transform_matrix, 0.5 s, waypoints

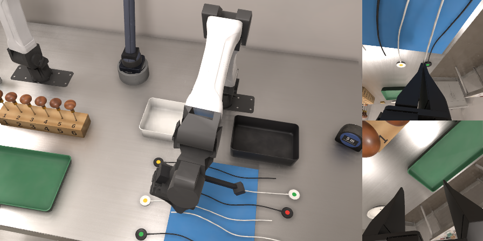R 341 -313 116, 36 17 -92, 38 87 31, 75. L 461 245 73, 21 -37 -90, 98 10 19, 2. Camera 748 304 814, -58 -11 -81, -18 98 -1
right matrix: -0.854 0.380 0.356 0.341 0.458 0.873 0.166 -0.313 -0.248 0.305 -0.920 0.116; gripper: 0.075
left matrix: -0.017 0.978 0.210 0.461 0.924 0.095 -0.370 0.245 -0.382 0.188 -0.905 0.073; gripper: 0.002

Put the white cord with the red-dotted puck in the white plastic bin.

left matrix: 0.103 0.902 0.420 0.464 0.993 -0.069 -0.096 0.358 -0.058 0.427 -0.902 0.221
